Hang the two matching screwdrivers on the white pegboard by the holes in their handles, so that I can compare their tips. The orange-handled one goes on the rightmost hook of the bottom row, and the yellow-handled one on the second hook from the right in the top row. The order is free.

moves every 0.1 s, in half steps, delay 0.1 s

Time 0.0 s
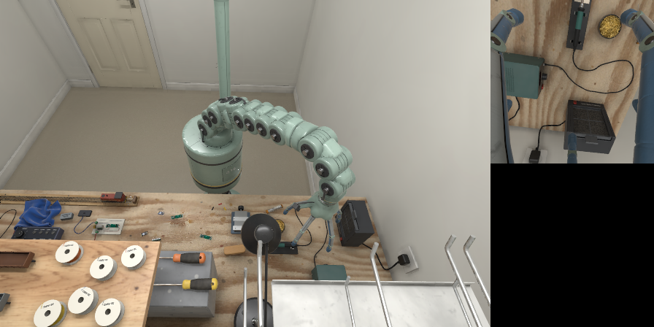C554 R569716339500600500571500571182t500400692i595469692m559581692r441581692l405469692e537635379

hold
Ri504499499l496499499
Ri515495493l485495493
Ri527491486l473491486
Ri530490483l470490483
Ri526492483l474492483
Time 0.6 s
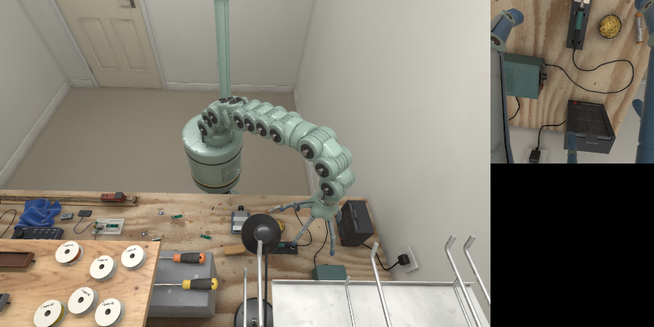C554 R569716339500600500571500571182t500400691i617462681m559581692r441581692l383462681e536635379

Ri516495487l484495487
hold
hold
hold
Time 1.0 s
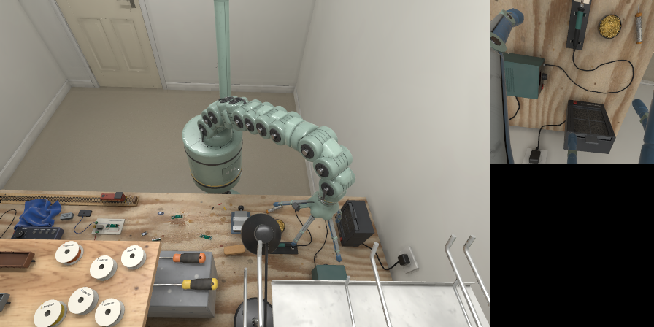C554 R569716339500600500571500571182t500400692i638455666m559581692r441581692l362455666e536635379

R499496506500504500500t500506500m497495500r503495500
R496490512499508498500t500512500m493491500r507491500
R491482523498514497500t500511500m493491500r507491500
R488476532498520494500t500509500m494491500r506491500
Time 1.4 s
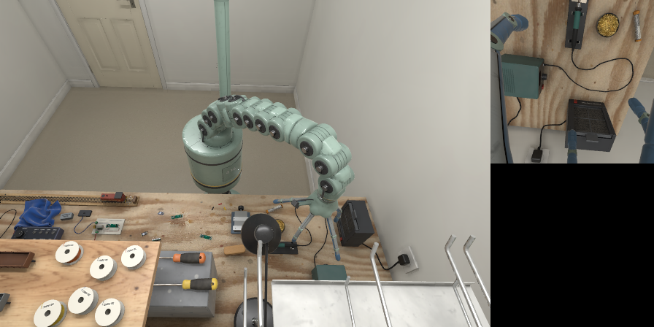C554 R568715341501600499574500567168t500410692i638455665m553573692r447573692l362455665e536633380

R486468543498526494500t500506500m494491500r506491500
R486462548498530494500t500505500m494491500r506491500
R484458552498532494500t500506500m494491500r506491500
R484458552498534494500t500507500m494491500r506491500
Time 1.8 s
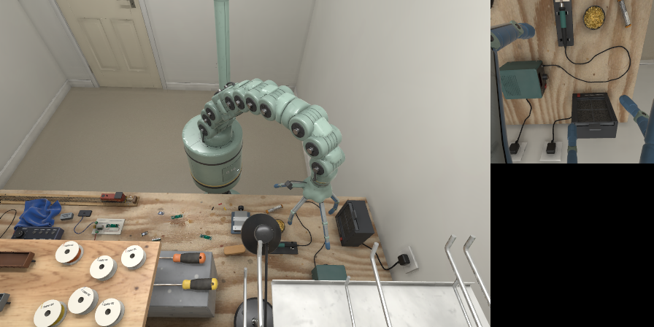C554 R565708350506600496586497551144t500418692i638455665m545562692r455562692l362455665e528621389

R481458554498534494500t500508500m494491500r506491500
R484458554499532491500t500508500m493491500r507491500
R484458554500532493500t500508500m493491500r507491500
R481462551498534494500t500508500m493491500r507491500
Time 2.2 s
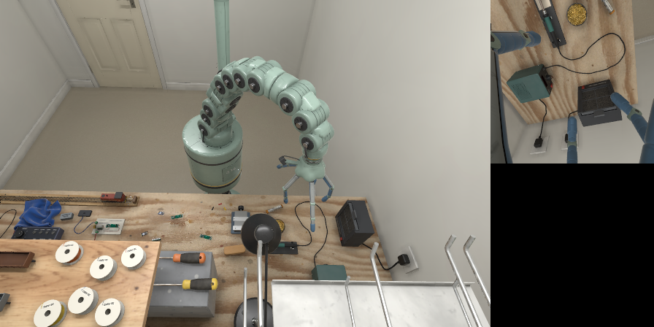C554 R561698363511599491596491525115t500430692i638455665m536549692r464549692l362455665e517607406

R477464542498534494500t500509500m493491500r507491500
R469468536500532493500t500509500m493490500r507490500
R459474521500532493500t500510500m493490500r507490500
R450480507498534494500t500509500m493490500r507490500
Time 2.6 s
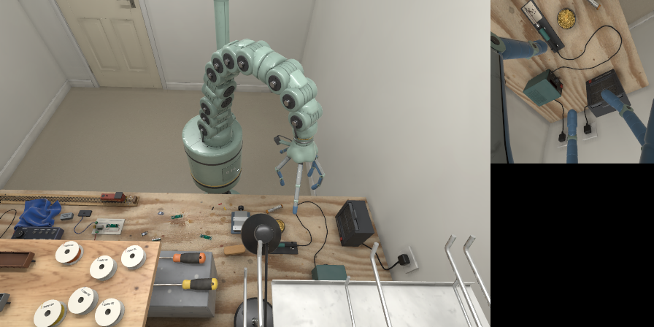C554 R556692370514598487599487503090t500441692i638455665m528538692r472538692l362455665e511602415

R438486494498534494500t500510500m493490500r507490500
R429492485498534494500t500512500m493490500r507490500
R425494478498532494500t500512500m497495500r503495500
R425496478498532494500t500512500m497496500r503496500
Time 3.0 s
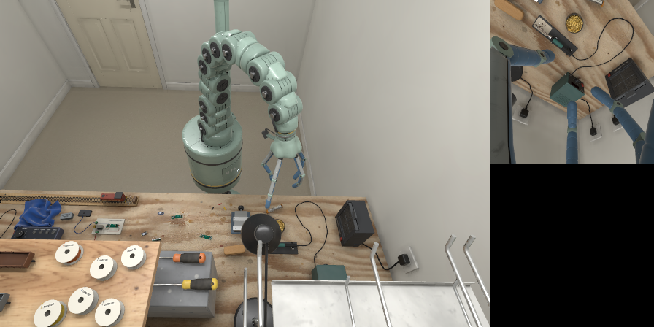C554 R542689368515597481596481478060t500455692i638455665m519526692r481526692l362455665e501598422

R425494478497534492500t500513500
R425494478497534495500t500505499i499500501m497495499r503495499l501500501
R425494478497534495500t500517495i494502505m490486495r510486495l506502505
R426494475497534495500t500504500i501500500m500500499r500500499l499500500
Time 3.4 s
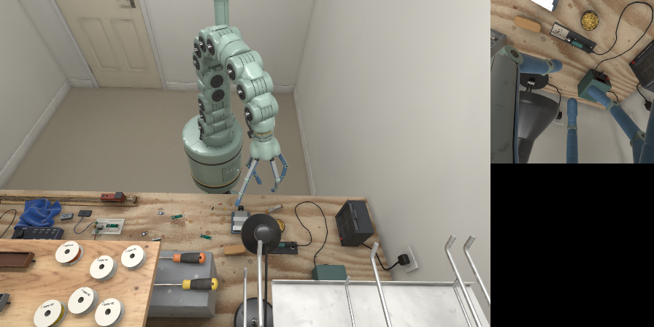C554 R526688363516596475586474456044t500468691i638455666m516522691r484522691l362455666e490597425

R426494475498534494500t500511497i498501502m496495498r504495498l502501502
R428498472498534494500t500495503i503499497m505507503r495507503l497499497
R428502469497532495500t500496502
R428506469497532495500t500494502
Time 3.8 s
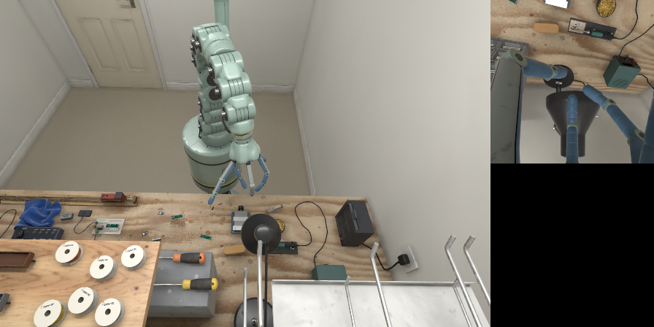C554 R510687356514594469571469437036t500475691i636456667m514519691r486519691l364456667e482597427

R431508462497532495500
R432508457496530493500m501501500r499501500
R434510455496530493500
R432512457497532495500
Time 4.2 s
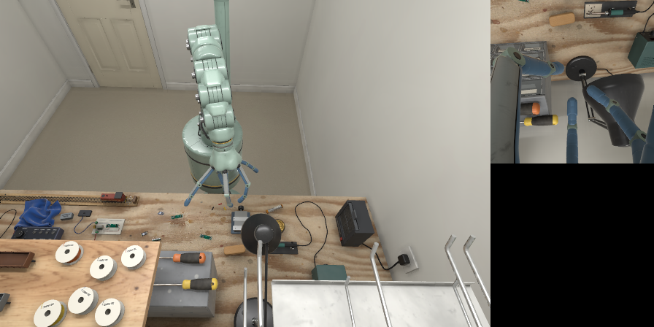C554 R495688347512593465553464423043t500472691i638455665m516523692r484523692l362455665e476598424

R434512455497530495500
R434512455497530495500
R434512455494530494500
R434512455494530494500
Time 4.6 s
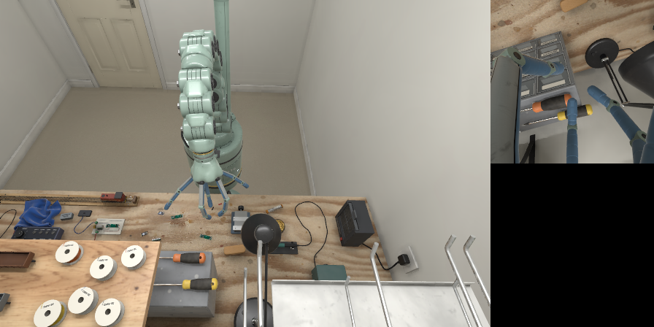C554 R480691338508592461532461414044t500472691i638455665m517523692r483523692l362455665e471600418

R435512457497530495500
R438512458497530495500
R447508464495526496500
R455504470496522498500
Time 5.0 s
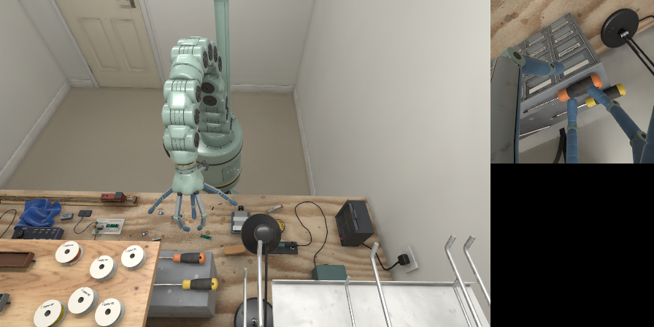C554 R465693328503591458510458410044t500472691i638455665m517523692r483523692l362455665e466602411

R468504478497516499500
R480506485497510499500
hold
R496500498
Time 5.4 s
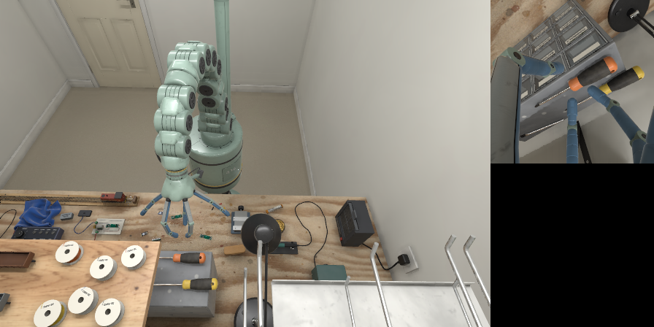C554 R459694324500590456500456410044t500472691i638455665m517523692r483523692l362455665e464603407

R500500500500500500500
R500500500
hold
R502504492
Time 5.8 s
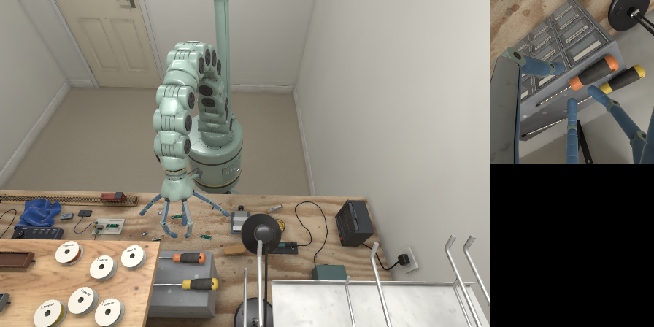C554 R459694324500590456500456410044t500472691i638455665m517523692r483523692l362455665e464604406

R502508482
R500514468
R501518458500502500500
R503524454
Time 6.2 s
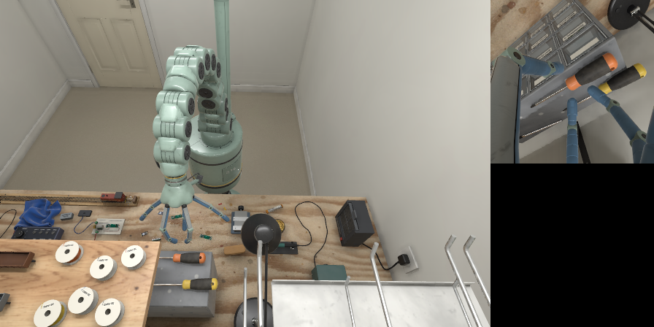C554 R459696319500590457500457410044t500472691i638455665m517523692r483523692l362455665e464605402

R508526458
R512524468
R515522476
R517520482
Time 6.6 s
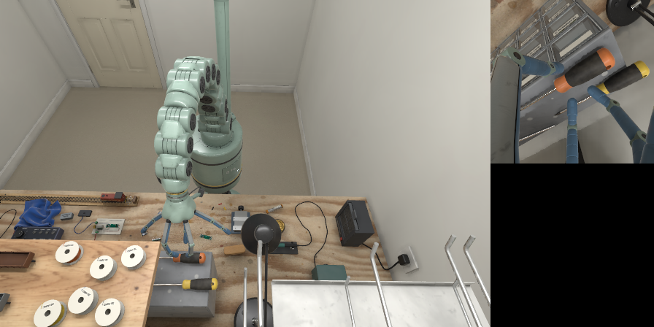C554 R461702311500590457500457410044t500472691i638455665m517523692r483523692l362455665e465609393

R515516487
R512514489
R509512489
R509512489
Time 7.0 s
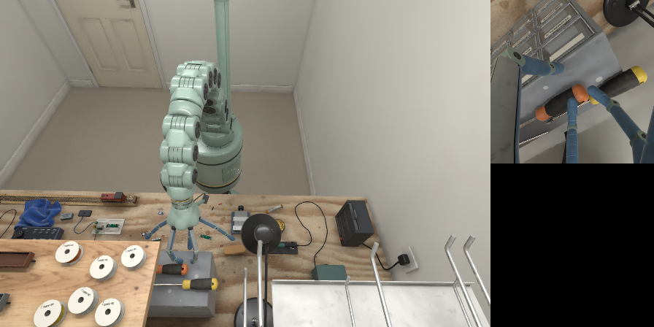C554 R464705308500590457500457410044t500472691i638455665m517523692r483523692l362455665e468612389

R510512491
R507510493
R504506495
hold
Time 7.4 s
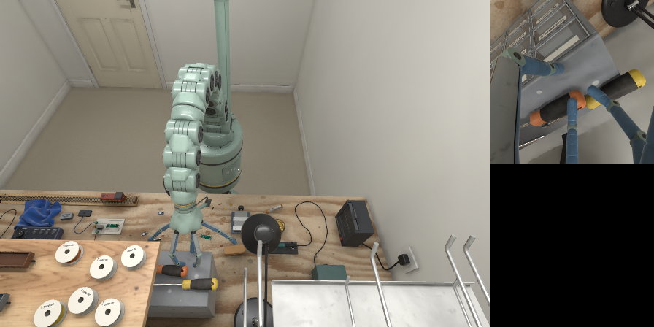C554 R465707306500590457500457410043t500473691i638455665m517523692r483523692l362455665e469613387

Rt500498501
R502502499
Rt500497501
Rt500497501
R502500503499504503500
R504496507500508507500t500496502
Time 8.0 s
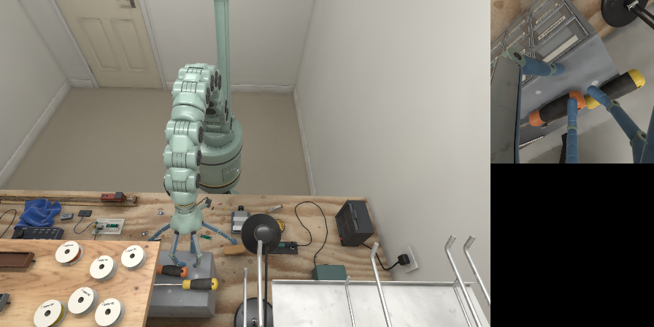C554 R466707306499590457499457410043t500473691i638455665m517523692r483523692l362455665e469613387

R506490513500514514500
R503486515501518519500
R500486510502518521500t500501499
R494488502502516518500t500502499
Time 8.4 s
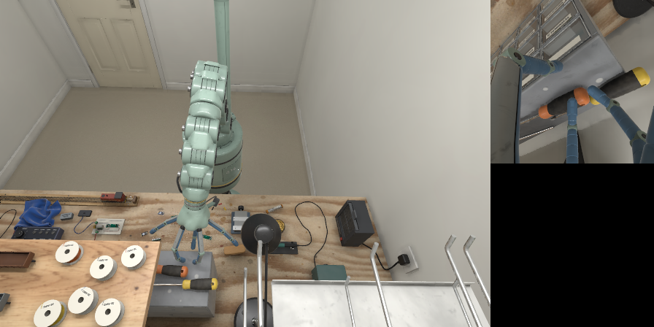C554 R466705308485589458495456410046t500469693i638455665m517523692r483523692l362455665e480613389

R487492485501510512500
R480496470499506506500
R474502465
R477504465
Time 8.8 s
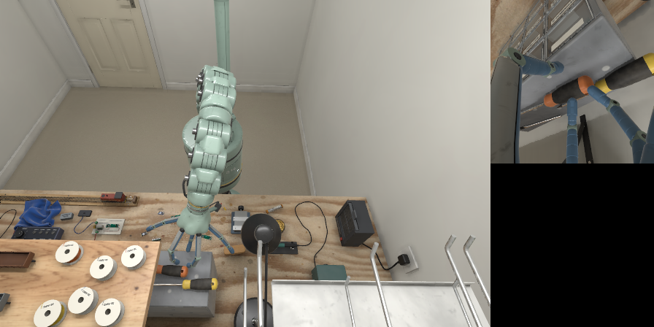C554 R462704305475588460491457410044t500471692i638455665m517523692r483523692l362455665e486615386

R479504473
R484508480
R486510483
R488512486
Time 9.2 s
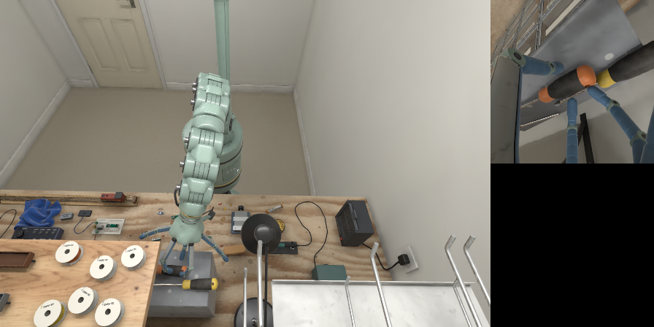C554 R458705299475588460491457410044t500471692i638455665m517523692r483523692l362455665e482618380

R489510488
R491508490
R493508493
R495506496
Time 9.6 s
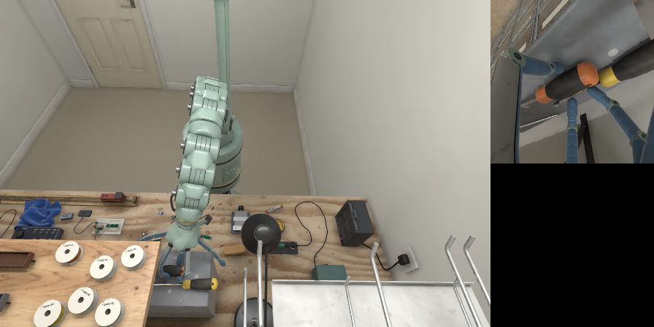C554 R455707296475588460491456410044t500472691i638455665m517523692r483523692l362455665e480620377

Rt500499500
R499504498t500498500
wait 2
R499504503t500500501m498497500r502497500
R499506503t500503501m497496500r503496500
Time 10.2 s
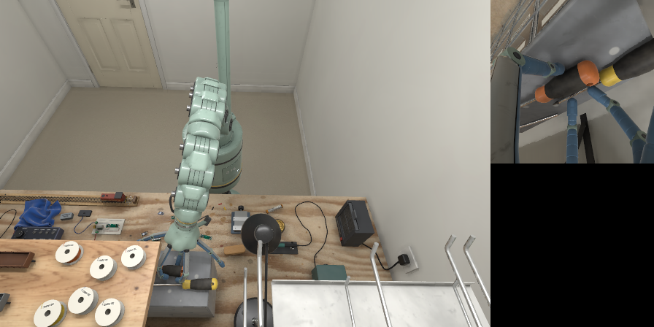C554 R455707296475588459491456411043t500473691i638455665m517523692r483523692l362455665e480620377

R501506504t500503501m497496500r503496500
Rt500503501m497495500r503496500
Rt500501500m497496499r502497499
Rt500509497i496501504m493490496r507491496l504501504
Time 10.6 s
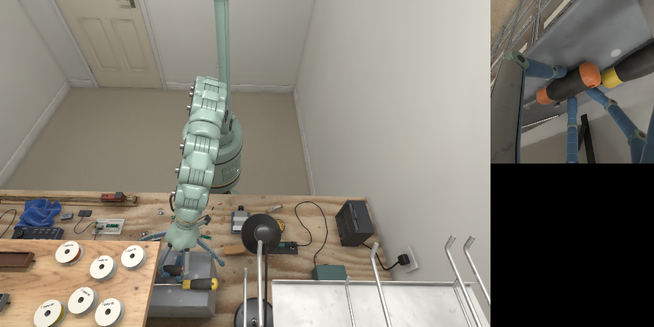C554 R455708297475588459491456411036t500477691i638455665m515520692r486520692l362455665e480620377

Rt500517493i493502506m489485493r511485493l507502506
Rt500520492i491503507m488484492r512484493l509503507
Ri491503507l509503507
R501502502i491503507l509503507
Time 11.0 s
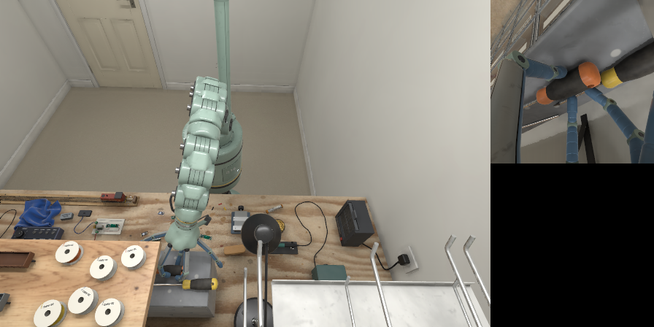C554 R455708296475588459491456411032t500478691i631457671m513519691r487518691l369457671e480620377

R502500506i491503507m489485494l509503507
R505496511i490503506l510503506
R508488519i490503506l510503506
R508480523i490503506r510486494l510503506
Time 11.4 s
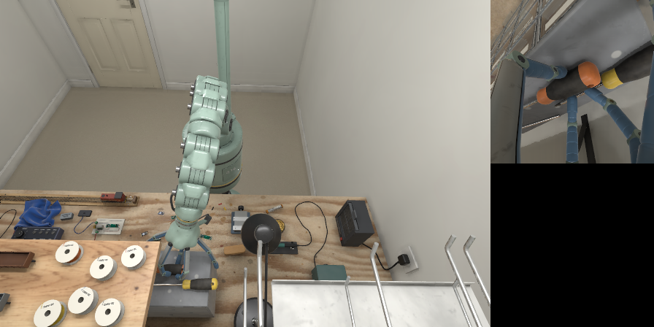C554 R455708298475588459491456411032t500478691i619461680m513518691r487518691l381461680e480619378

R510478529t500520492i492503505l508503505
R514480534i492503505l508503505
R521478539i493502504m490485494r509487494l507502504
R527478540
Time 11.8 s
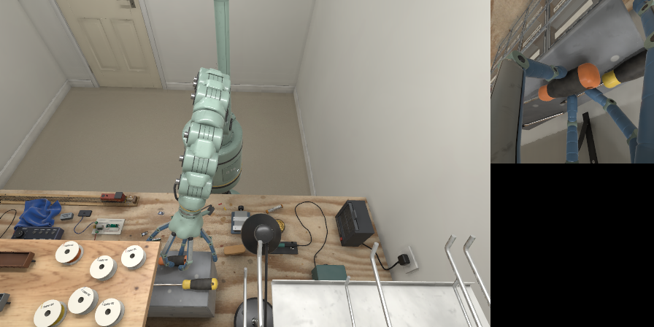C554 R457703304475588459491456411031t500478691i608465687m513518691r488517691l392465687e483615385

R528484541e532486536
R529490539
R522490529
R517494518i499500500m490484494r508488495l501500500
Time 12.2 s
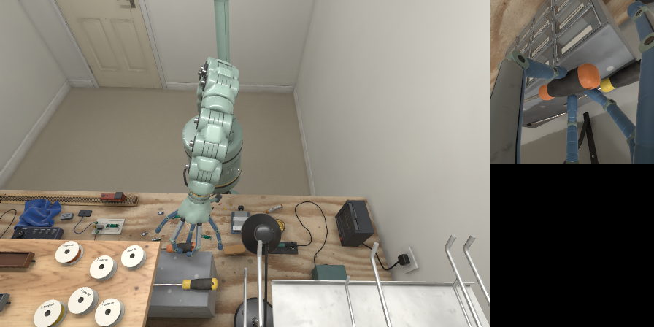C554 R463700313475588459492456411031t500478691i603466689m513518691r488517691l397466689e489612394

R507498507m490484494r508488495
R502500503m491484494r508488495
Rm491484494r508487495
Rm491484494r508487495
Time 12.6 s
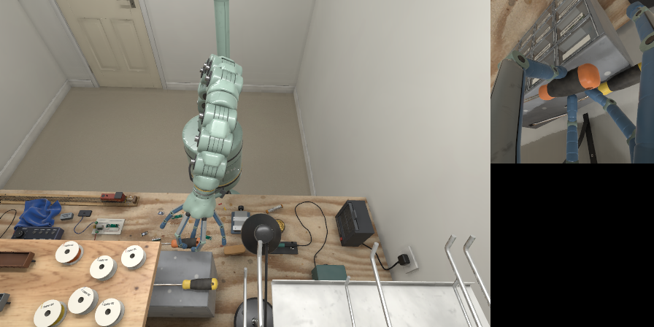C554 R466699315475588459491456411031t500478691i602467689m513518691r488517691l398467689e491611396

R500498500m491484494r508487495
R500494500m491484494r508487495
R500486500m491484494r508487495e500486500
R500476500m491484494r508487495e500474500
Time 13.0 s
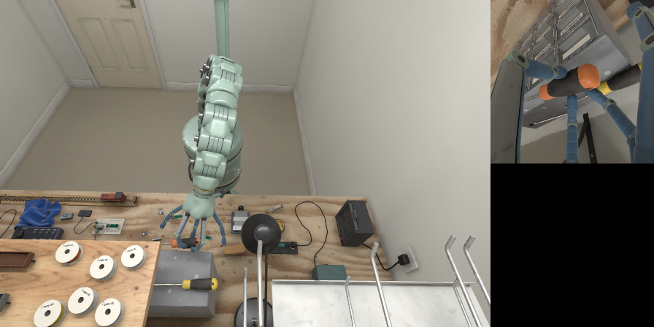C554 R465698315475588459491456411031t500478691i602467689m513518691r488516691l398467689e491610396

R500466500m492483494r508487495e500464500
R500460500m492483494r508487495e500460500
R501452502m492483494r507487495e501456502
R501448502m492483493r507487494e499454503
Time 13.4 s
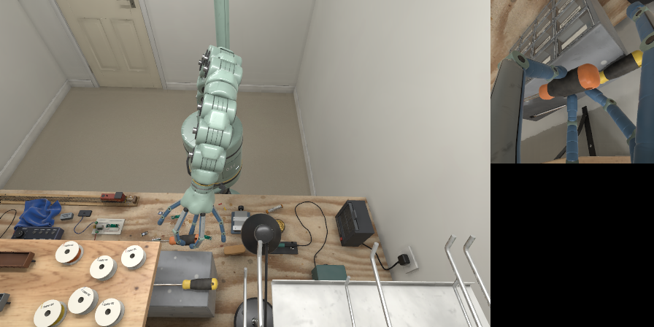C554 R466690315475588459491456411031t500478691i602467689m513518691r488516691l398467689e490603396

R500452500m492483493r507487494e498456501
R500458500m492483494r507487495e500460500
R500462500t500521492m493483494r507487495e502462499
R500460500m493483494r507487495e502460499
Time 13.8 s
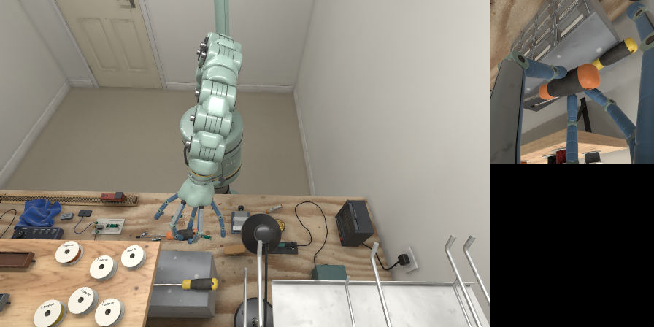C554 R466680315475588459491456410031t500478691i602467689m513518691r488516691l398467689e490594396

R500456500m493483494r507487495e502458499
R500458500m493483494r507487495e500460500
R500462500m493483494r507487494e500462500
R500464500m493483494r507487494e502462499
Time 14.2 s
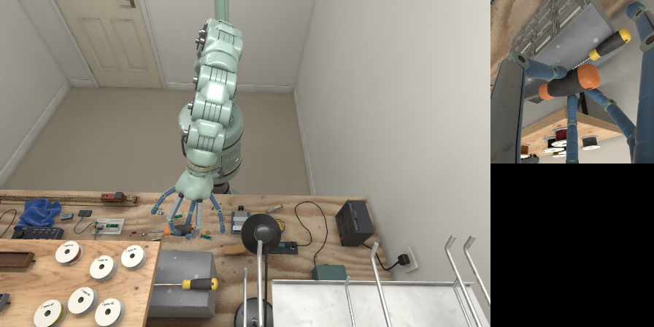C554 R466671315475588459491456410031t500478691i602467689m513518691r488516691l398467689e490585396

R500458500t500521491m494483494r507487494e502460499
R500458500m494482494r507487495e500460500
R500462500m494482494r507487495e500462500
R500464500t500520492m494482494r507487495e502462499
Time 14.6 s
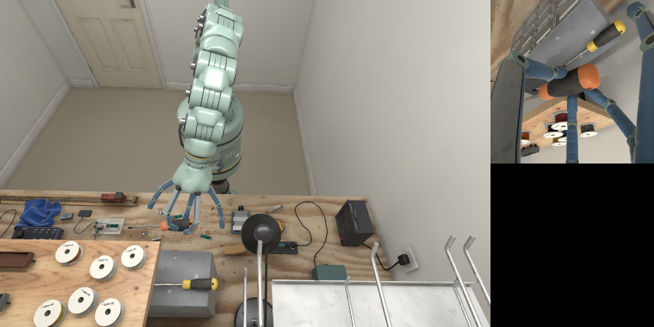C554 R466663315475588459491456411031t500478690i602467689m513518691r488517691l398467689e490577396

R500460500m494482494r507487495e502460499
R500458500m494482494r507487495e500458500
R500456500m494482494r507487495e500458500
R500458500m495482494r507487495e500460500
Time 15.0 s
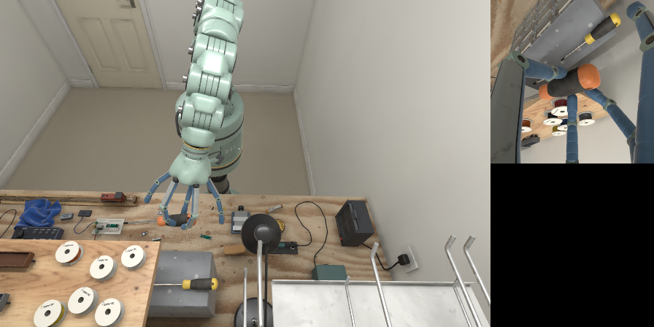C554 R466654315475588459491456411031t500478690i602467689m513518691r488517691l398467689e490568396

R500462500m495482494r507487495e500462500
R500462500m495482494r507487495e500462500
R500460500m495482494r507487495e503462501
R500462500m495481494r507487495e503462501
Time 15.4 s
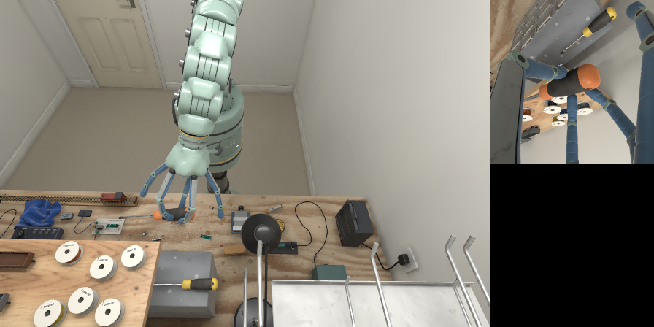C554 R465646315475588459491456411031t500478690i602467689m513518691r488517691l398467689e490559396

R500466500m495481494r507487495e502462499
R500472500m495481494r507487495e501464497
R501480502m496481494r507487495e502474499
Rm496481494r507487495e502490499
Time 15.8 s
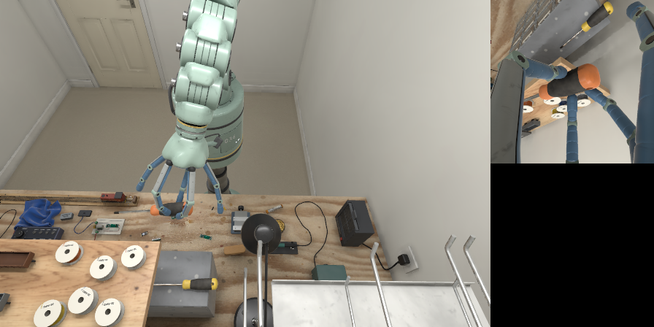C554 R465639315475588459491456411031t500478690i602467689m513518691r488517691l398467689e490551396

Rm496481494r507487495
Rm496481494r506487495
Rm496481494r506487495
Rm496481494r506487495
R500498500m496481494r506487495
R507494496500502500500m496481494r506487495
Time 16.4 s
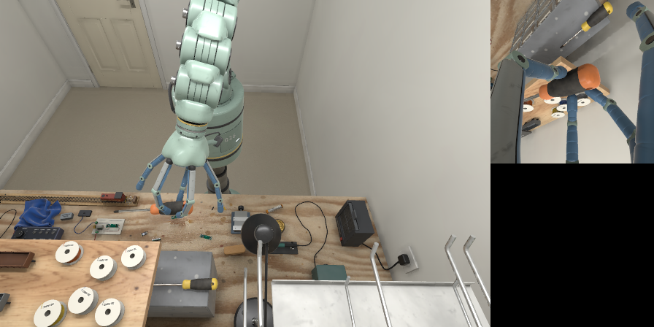C554 R466638315475588459491456410031t500478690i602467689m513519691r488517691l398467689e491550396

R515490490498506501500t500521491m496481494r506487495
R531484482496510501500m497481494r506487495
R544476475494514502500m497480494r506487495
R556470469489518502500m497480494r506487495
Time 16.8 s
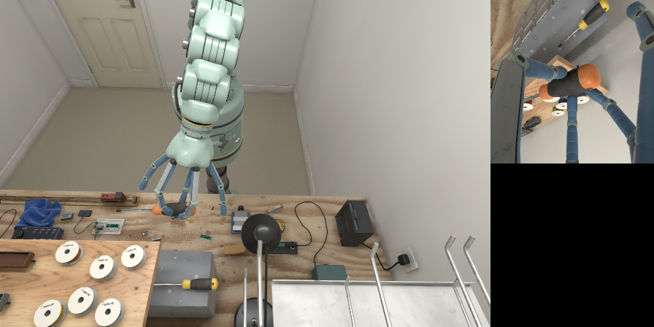C554 R469636313473587459488455412031t500478690i602467689m513519691r488517691l397467689e494551395

R569466463487522502500m497480494r506487495
R575464461484524501500m497480494r506487495
R575466464479522502500m497480494r506487495
R571470466477522501500m497480494r506487495
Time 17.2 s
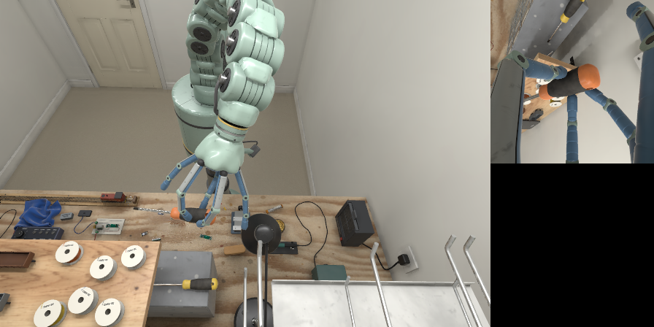C554 R483629305465583457475447419031t500479690i602467689m514519691r488517691l397467689e505556391

R569470470475522502500m497480494r505487495
R562470470473520503500m497480494r505487495
R552472470473518503500m497480494r505487495
R537468473472518505500m497480494r505487495
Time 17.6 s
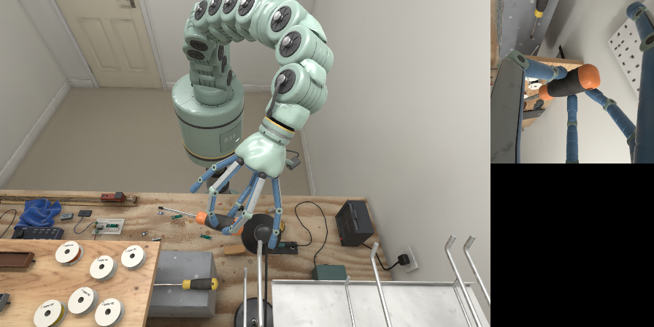C554 R498621298454572448463432437031t500479690i602467689m514519691r488517691l397467689e514567384

R524466472472518505500m497480494r505487495
R511464473472516505500m497480494r505487495
R500464476470516506500m497480493r505487495e529516497
R494462477470516506500m497479493r505487495e529512497
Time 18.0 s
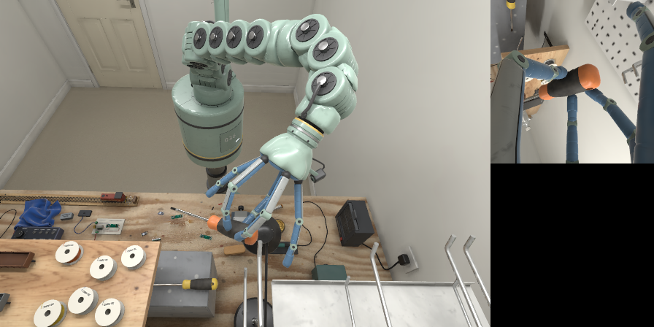C554 R503614292446561442459421455031t500479690i602467689m514519691r488517691l397467689e517573380

R497468478473514506500m497479493r505487495
R495476475477512506500m497479494r505488496
R497482473480510506500m497479494r505488496
R499488477486506505500m497479494r505488496
